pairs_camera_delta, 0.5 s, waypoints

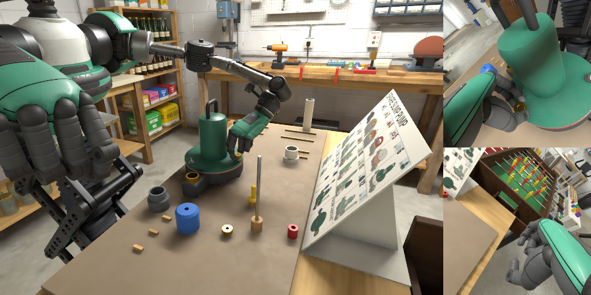R -143 32 240, 3 90 44, 94 13 -32, 14, tips 18 26 107, 17 68 108, 7 43 74, -10 41 66, -22 39 60. L 47 19 749, -13 86 49, 79 -21 57, 12, tips 21 -31 124, 25 -57 125, 4 -58 124, -10 -40 59, -21 -40 53. Base. Camera 1254, -3 -90 -43

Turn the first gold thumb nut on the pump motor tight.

R: position x=+0 y=+0 z=+0 grip=+1 thumb thumb_x=+0 thumb_y=+0 thumb_z=+0 index index_x=+0 index_y=+0 index_z=+0 middle middle_x=+0 middle_y=+0 middle_z=-1 ring ring_x=+0 ring_y=+0 ring_z=+0 little little_x=+0 little_y=+0 little_z=+0 | L: position x=-2 y=-1 z=+0 rotation rx=+0.5 ry=+12.9 rz=+6.2 grip=-11 thumb thumb_x=-6 thumb_y=-32 thumb_z=-14 index index_x=-5 index_y=+16 index_z=-7 middle middle_x=+1 middle_y=+14 middle_z=-7 ring ring_x=-1 ring_y=-2 ring_z=-2 little little_x=+0 little_y=+0 little_z=-2 | base forward=+0 left=+0 turn_left=+0.0
